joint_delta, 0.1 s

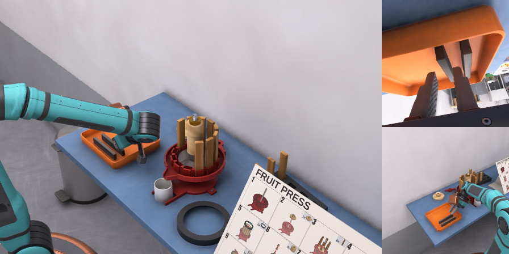R joints 3 -14 130 42 86 -122, 423 129 54, -22 67 -71, -95 -31 0, 22. Camera 114 -1301 1165, 30 75 -59, 93 -37 0

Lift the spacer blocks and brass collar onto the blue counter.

R550459475539508594500
